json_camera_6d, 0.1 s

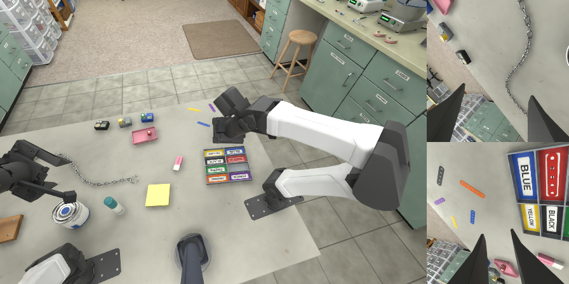R 68 -26 682, -31 14 94, 3 99 -14, 30. L -437 89 549, -16 -9 98, -54 84 -1, 75. Camera 638, 0 -61 -80
{"right": {"position": [0.068, -0.026, 0.682], "rotation": [0.951, 0.017, 0.310, 0.028, 0.990, -0.139], "gripper": 0.030}, "left": {"position": [-0.437, 0.089, 0.549], "rotation": [0.828, 0.530, 0.185, -0.538, 0.843, -0.008], "gripper": 0.075}}

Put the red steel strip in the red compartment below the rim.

{"done": true}
